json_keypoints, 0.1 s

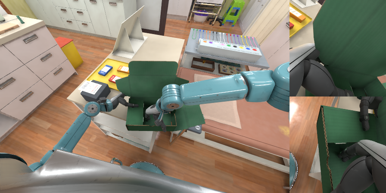R 354 4 41, -29 -28 -92, 49 78 -39, 96, tips 15 -8 123, 21 106 124, 4 107 125. L 452 123 72, 9 -97 -22, -97 -14 19, 53, tips 15 -12 124, 21 -80 126, 4 -80 125. Base. Head 12 54. Camera 147 15 553, 57 12 -81, 21 -98 0
{"right": {"points": [388.6, 36.8, 151.2, 325.3, -41.6, 64.0, 382.3, 48.7, 18.6], "thumb": [15.3, -8.5, 122.7], "index": [21.4, 106.0, 124.1], "middle": [4.2, 106.6, 124.9]}, "left": {"points": [440.5, 240.0, 98.5, 416.4, 118.4, 79.1, 487.3, 128.5, 65.0], "thumb": [14.7, -12.1, 124.5], "index": [21.0, -80.2, 125.6], "middle": [4.1, -80.0, 125.2]}, "base": [0.0, 0.0, 0.000], "head": [0.208, 0.944]}

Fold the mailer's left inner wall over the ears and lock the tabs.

{"right": {"points": [389.6, 37.2, 150.8, 326.0, -41.3, 63.8, 382.7, 49.0, 18.2], "thumb": [15.3, -7.4, 123.5], "index": [21.4, 106.0, 124.3], "middle": [4.6, 106.0, 125.5]}, "left": {"points": [441.4, 240.2, 98.3, 418.6, 118.8, 78.8, 487.1, 128.5, 65.4], "thumb": [12.1, -14.8, 124.3], "index": [21.0, -80.5, 125.6], "middle": [4.1, -80.1, 125.1]}, "base": [0.0, -0.1, 0.000]}
